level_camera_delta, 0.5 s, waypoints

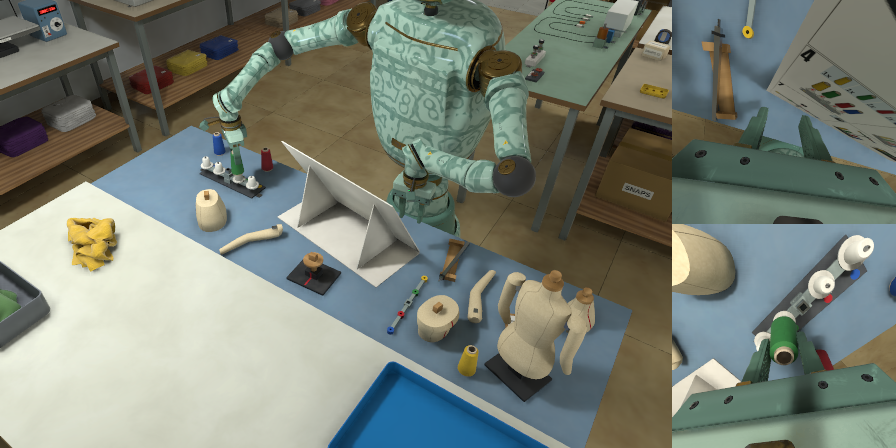R -342 1010 1496, 0 100 0, -40 0 92, 35. L 216 998 1174, 0 100 -1, -89 0 46, 44. Base. Camera 1135, 0 66 75, 100 0 0

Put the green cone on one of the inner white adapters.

R499528499501500500490 L500500500 B500500500
